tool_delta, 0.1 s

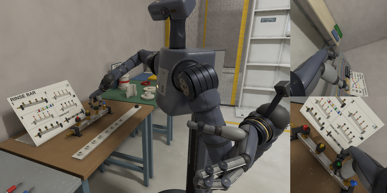R -352 479 1178, 0 100 -1, -99 0 11, 23, tips 14 26 124, 24 64 125, 6 65 125, -10 43 56, -22 42 51. L 93 212 303, -100 -5 5, 7 -33 94, 96, tips 15 12 123, 21 -106 124, 4 -106 125, -13 -107 122, -28 -104 102. Base. Camera 575, -1 33 94, 100 3 0

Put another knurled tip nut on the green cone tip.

R500502501499500555485t502520494i498491497m500491496r500500500l501500500 L500500501 B500500500
